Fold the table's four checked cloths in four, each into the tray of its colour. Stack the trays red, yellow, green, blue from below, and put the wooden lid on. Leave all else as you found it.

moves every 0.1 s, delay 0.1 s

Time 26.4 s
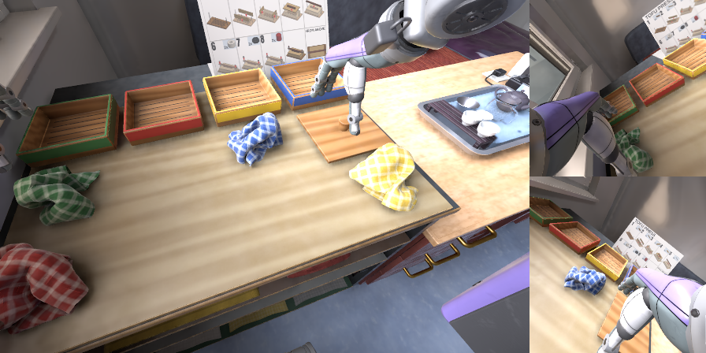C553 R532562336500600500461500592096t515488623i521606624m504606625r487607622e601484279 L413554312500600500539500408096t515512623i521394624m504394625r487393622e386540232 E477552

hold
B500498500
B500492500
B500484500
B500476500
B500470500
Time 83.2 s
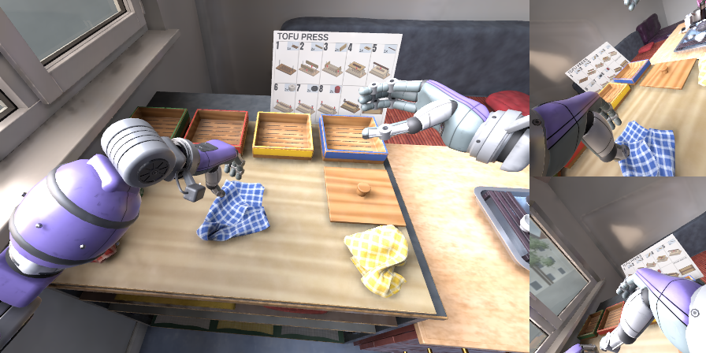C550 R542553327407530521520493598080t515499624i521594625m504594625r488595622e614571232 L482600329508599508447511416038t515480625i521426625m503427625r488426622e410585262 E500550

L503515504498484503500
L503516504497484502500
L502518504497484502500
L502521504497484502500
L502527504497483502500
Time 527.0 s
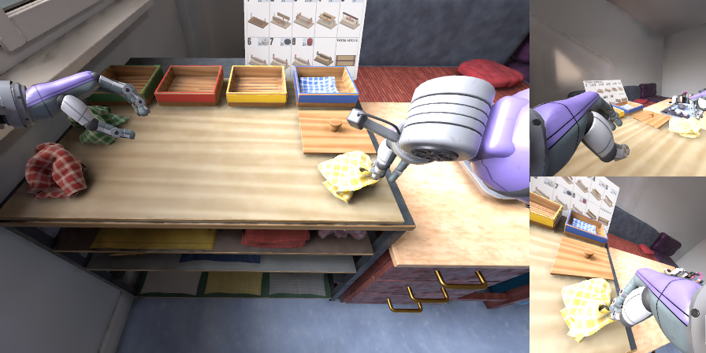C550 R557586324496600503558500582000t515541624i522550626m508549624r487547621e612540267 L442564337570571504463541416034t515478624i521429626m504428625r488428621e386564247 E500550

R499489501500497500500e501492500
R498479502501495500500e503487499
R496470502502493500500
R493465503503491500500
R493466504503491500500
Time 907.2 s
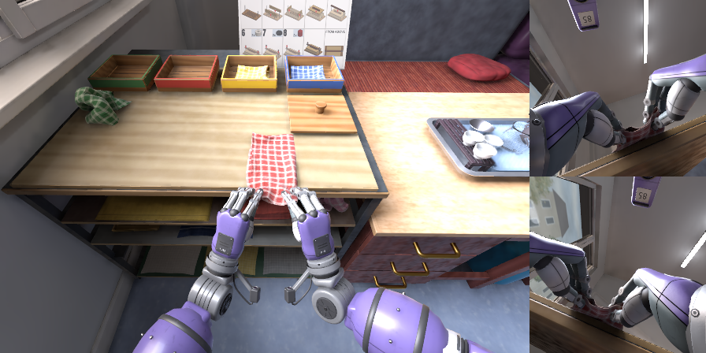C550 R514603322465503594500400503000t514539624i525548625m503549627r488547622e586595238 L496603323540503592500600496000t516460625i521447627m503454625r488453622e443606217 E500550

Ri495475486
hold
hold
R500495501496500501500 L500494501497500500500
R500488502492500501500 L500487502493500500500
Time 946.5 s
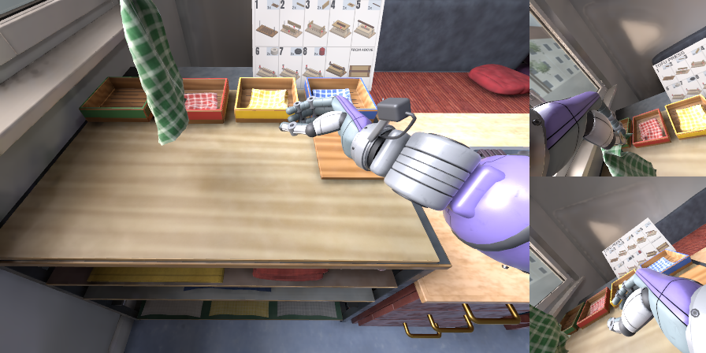C550 R513562334413534535537500593024t515527624i521566625m504566625r488567622e609563259 L465516348491597522535524409000t515462625i521450626m504450626r487452622e417514292 E500550

hold
hold
hold
hold
hold
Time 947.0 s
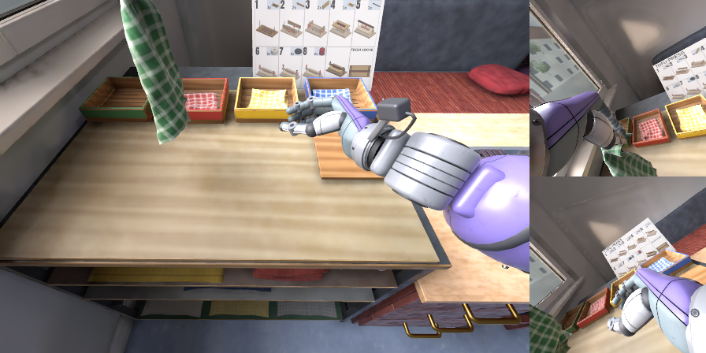C550 R513562334413534535537500593024t515527624i521566625m504566625r488567622e609563259 L465516348491597522535524409000t515462625i521450626m504450626r487452622e417514292 E500550

hold
hold
hold
hold
hold
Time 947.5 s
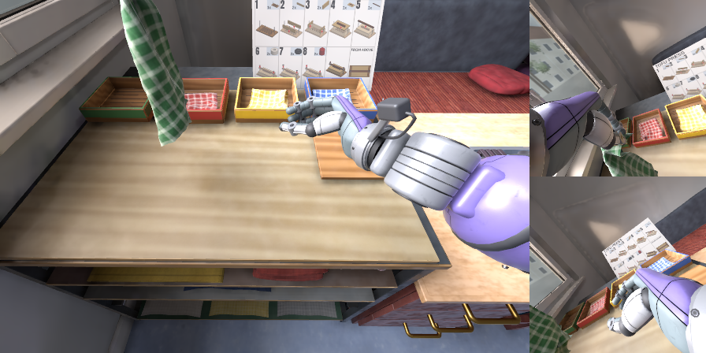C550 R513562334413534535537500593024t515527624i521566625m504566625r488567622e609563259 L465516348491597522535524409000t515462625i521450626m504450626r487452622e417514292 E500550

hold
hold
hold
hold
hold
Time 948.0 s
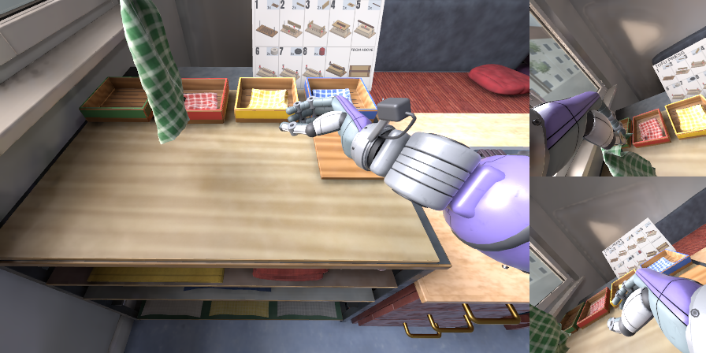C550 R512562334413534535537500593024t515527624i521566625m504566625r488567622e609563259 L465516348491597522535524409000t515462625i521450626m504450626r487452622e417514292 E500550

hold
hold
hold
hold
hold
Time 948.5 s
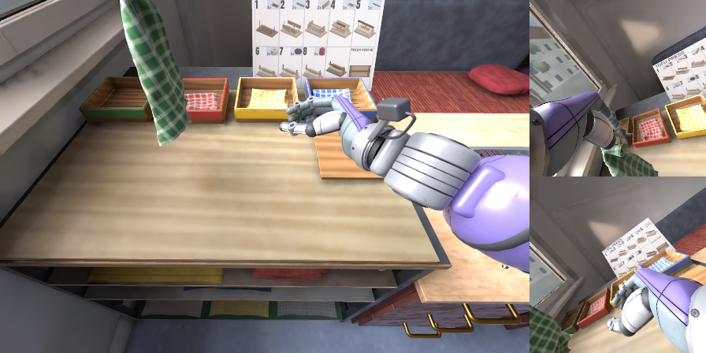C550 R512562334413534535537500593024t515527624i521566625m504566625r488567622e609563259 L465516348491597522535524409000t515462625i521450626m504450626r487452622e417514292 E500550

hold
hold
hold
hold
hold
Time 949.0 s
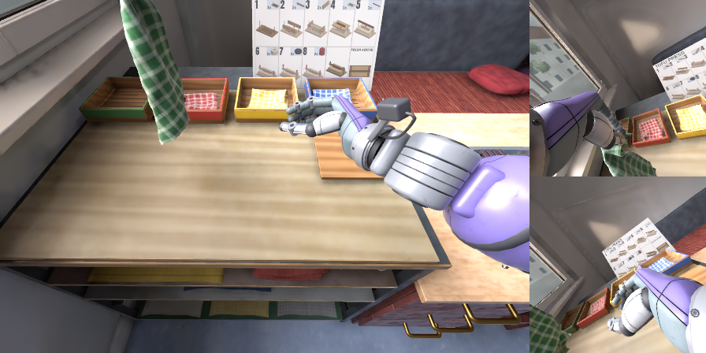C550 R513562334413534535537500593024t515527624i521566625m504566625r488567622e609563259 L465516348491597522535524409000t515462625i521450626m504450626r487452622e417514292 E500550

hold
hold
hold
hold
hold
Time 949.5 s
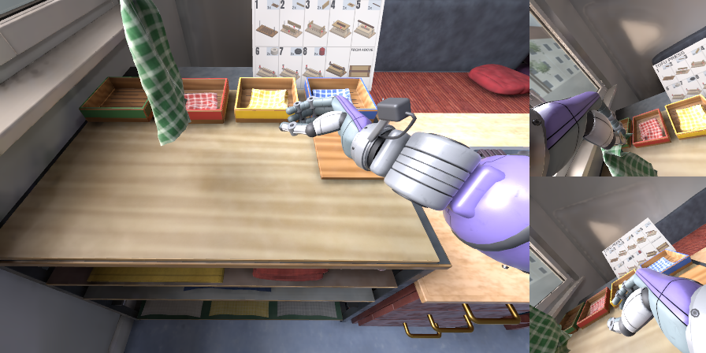C550 R513562334413534535537500593024t515527624i521566625m504566625r488567622e609563259 L465516348491597522535524409000t515462625i521450626m504450626r487452622e417514292 E500550

hold
hold
hold
hold
L501500500500503500500
L501500500501507500500e490498494
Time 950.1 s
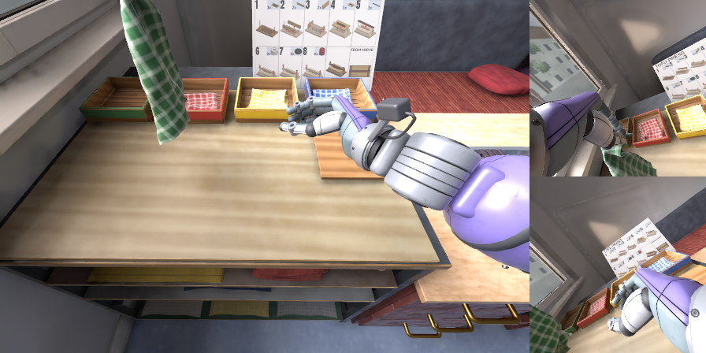C550 R512562334413534535537500593024t515527624i521566625m504566625r488567622e609563259 L465516348491597522535524409000t515462625i521450626m504450626r487452622e417514292 E500550

L501500500501512500500e484496490
L502499500500516500500e482494488
L503499500500518500500e482497488
L502500500500518500500
L502500500500518499500
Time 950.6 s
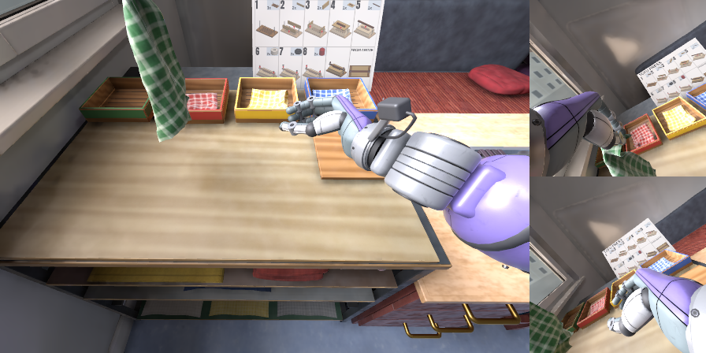C550 R513562334413534535537500593024t515527624i521566625m504566625r488567622e609563259 L466516348497597524511525404000t515462625i521450626m504450626r487452622e410512288 E500550

L502499500500518499500
L502500500500518500500
L502500500500518500500
L502500500500518500500e491506494
L502500500500518500500
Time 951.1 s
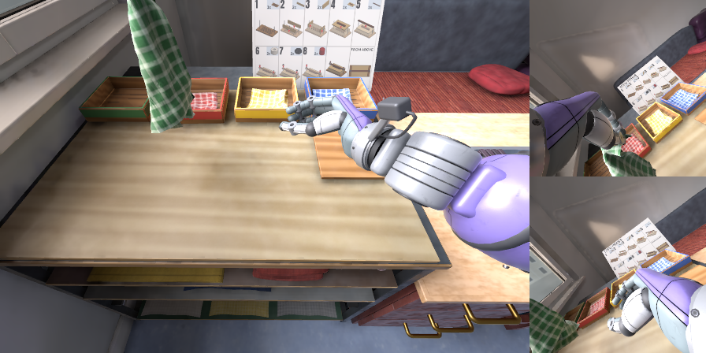C550 R513562334413534535537500593024t515527624i521566625m504566625r488567622e609563259 L468515348505597524480525405000t515462625i521450626m504450626r487452622e405516285 E500550

L502499500500518499500
L503500501500518499500
L502500501500518500500
L502500500500518500500
L502500500500518500500
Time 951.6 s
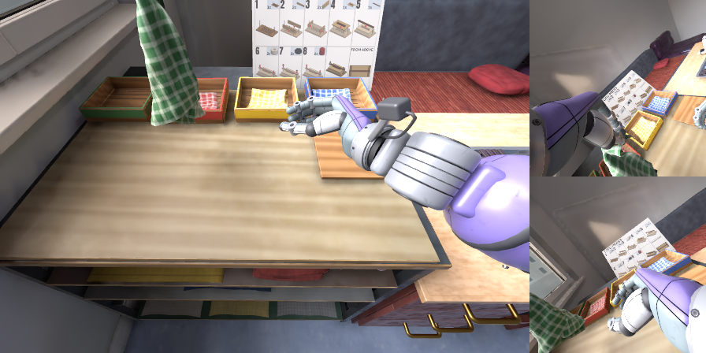C550 R513562334413534535537500593024t515527624i521566625m504566625r488567622e609563259 L469515348512597521451525417000t514461625i521450626m504449626r487452622e402519283 E500550

L503500501500518500500
L503500501499518500500
L503501500499518501500
L503500500500518501500
L503500500500518501500e507499505
